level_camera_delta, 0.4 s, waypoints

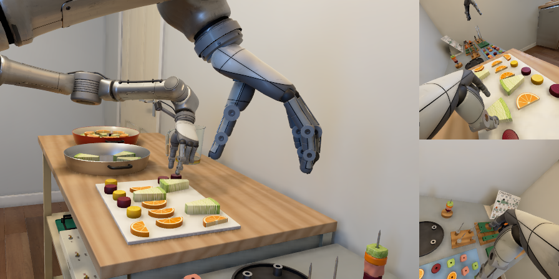R 76 112 505, 0 100 0, 96 0 -27, 104, tips 9 -10 133, 25 112 135, 7 113 135, -11 113 131. L -87 305 1115, -23 97 -11, -44 0 90, 32, tips 13 -18 134, 16 -84 135, 7 -47 80, -11 -44 71. Base. Camera 385, 1 19 98, 100 -7 0

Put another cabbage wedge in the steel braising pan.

R500500500 L500542500499501499496t501496500i500505500m500499499r500500499 B500500500
